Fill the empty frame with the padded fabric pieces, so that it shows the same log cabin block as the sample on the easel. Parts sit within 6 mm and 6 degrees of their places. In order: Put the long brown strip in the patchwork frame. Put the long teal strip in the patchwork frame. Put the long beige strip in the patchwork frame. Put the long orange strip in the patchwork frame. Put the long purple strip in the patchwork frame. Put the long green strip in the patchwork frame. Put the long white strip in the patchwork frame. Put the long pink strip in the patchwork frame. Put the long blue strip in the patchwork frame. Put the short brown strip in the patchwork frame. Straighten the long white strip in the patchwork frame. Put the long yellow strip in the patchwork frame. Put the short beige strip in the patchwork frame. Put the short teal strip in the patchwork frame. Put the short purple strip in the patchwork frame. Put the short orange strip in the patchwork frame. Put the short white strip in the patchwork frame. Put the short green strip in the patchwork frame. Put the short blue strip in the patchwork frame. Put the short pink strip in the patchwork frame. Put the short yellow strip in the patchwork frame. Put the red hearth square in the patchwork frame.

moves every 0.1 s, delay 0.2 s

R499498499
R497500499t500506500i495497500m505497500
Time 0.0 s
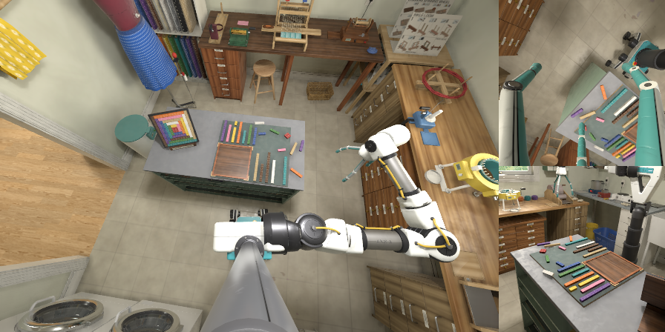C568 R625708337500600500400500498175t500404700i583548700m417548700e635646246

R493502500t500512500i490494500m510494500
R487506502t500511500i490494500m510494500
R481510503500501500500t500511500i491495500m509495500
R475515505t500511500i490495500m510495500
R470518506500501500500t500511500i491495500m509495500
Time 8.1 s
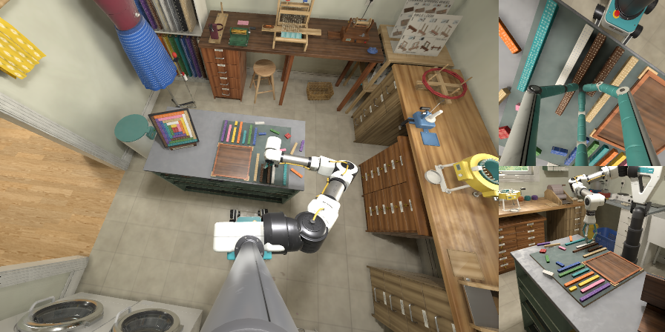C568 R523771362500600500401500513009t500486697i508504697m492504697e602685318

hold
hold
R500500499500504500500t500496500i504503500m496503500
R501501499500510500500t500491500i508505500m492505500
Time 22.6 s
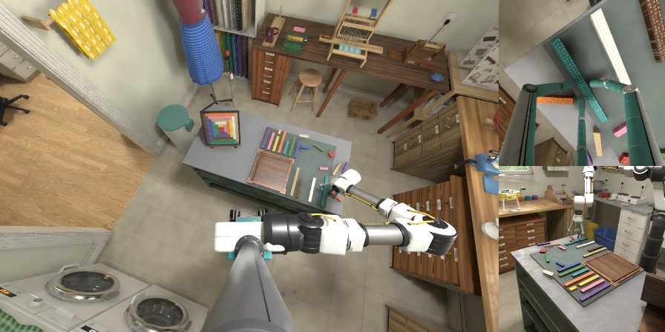C568 R621780318500600500481500598039t500475699i522512700m478513700e635645252

Rt500505500i495497500m505497500
Rt500501499i498499499m502499499
Rt500504498i493496497m507497497
R499498499t500506498i491495497m509496497
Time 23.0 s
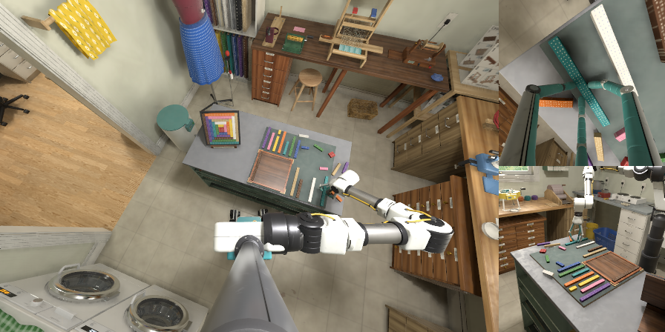C568 R621783318500600500481500598028t500480700i518510700m482510700e635646253

R498492499
R497485499500499500500
R492477500500496500500i490495497
R484472502500493500500m506498498
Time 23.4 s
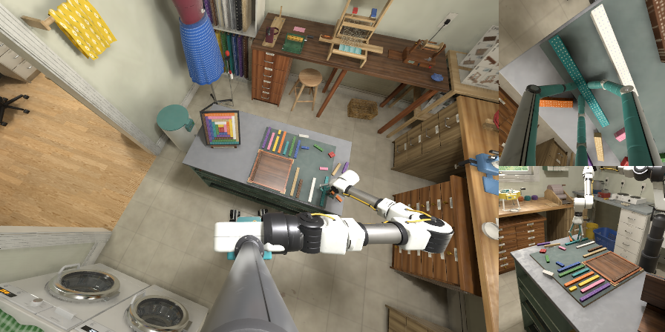C568 R621782318500600500481500598023t500483698i517510699m485507699e635646253

R469473504500486501500
R454477506499479502500
R442484508499473502500m507499498
R433490510499469503500
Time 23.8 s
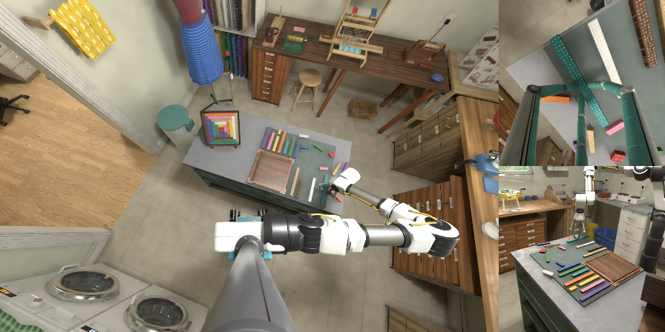C568 R617775319500600500474500597023t500483698i517510699m485507699e635642251

R428495511499468503500
R427497511499467503500i491495497
R426498511498466503500m507500498
R426498511498466502500
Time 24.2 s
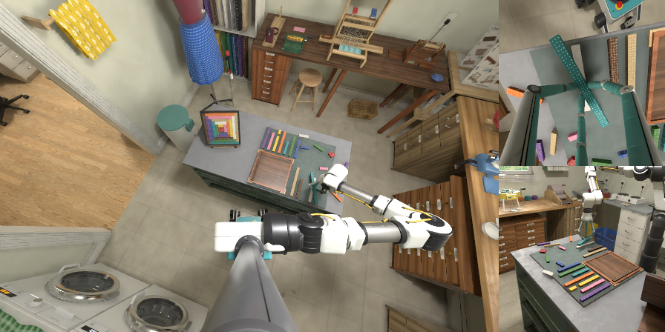C568 R600771321497600499449500586023t500483698i517510699m486507699e635648255

R426499511498466502500
R426499511498466502500e484549546
R426499511498466502500e479548550
R426498511498466502500e472547554
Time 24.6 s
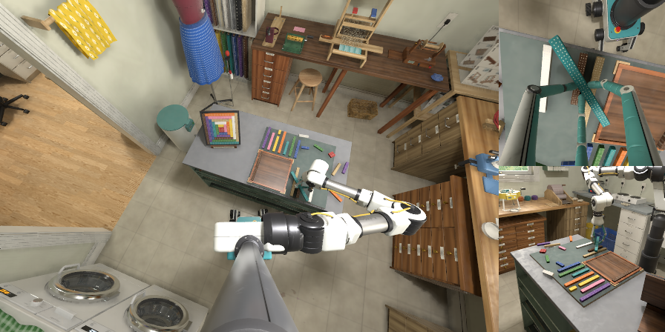C568 R573771325496600495417499556023t500483698i518510699m486508699e633664267

R425500511498466501500e466546557
R427501510498467501500
R431504510498469500500
R439506508498472500500
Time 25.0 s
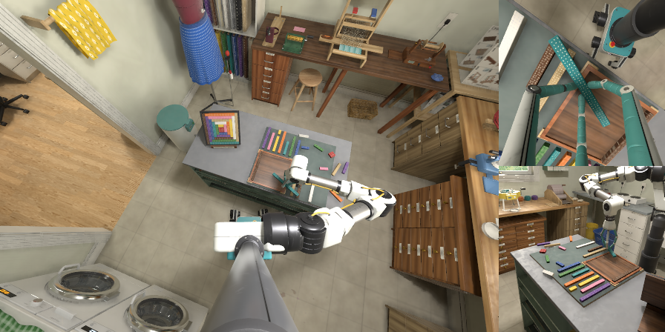C568 R549771329496599491402498521023t500483698i518510699m486508699e625680285

R453509506498478500500
R467510504499485500500
R481508502m506497498
hold
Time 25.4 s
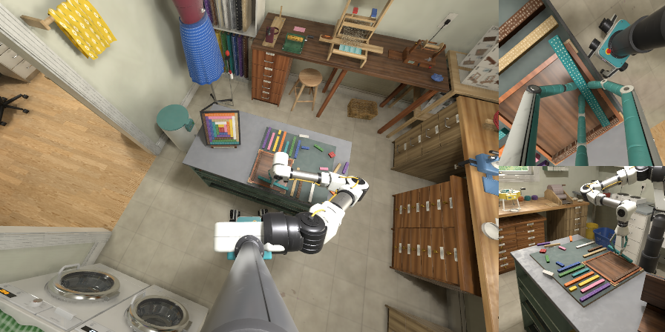C568 R530773331500599487401498488023t500483698i518510699m486508699e611692301

R497501499
Rm507499498
hold
hold
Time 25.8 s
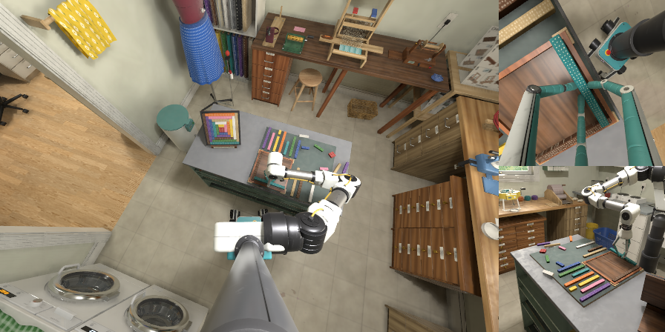C568 R525775332501599487402498482023t500483698i517510699m486507699e608695304

R499504498500498501500
R500509497500497501500
R500512497
R499512498i492495497
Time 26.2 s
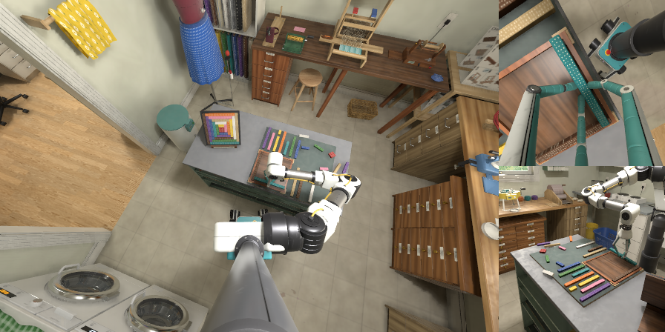C568 R525776332501599487402498482023t500483698i517510699m486507699e608695304

R496508499
R495505499
R496503498501500502500i491495497
R498502496502500504500t500503499i493496498m505499499
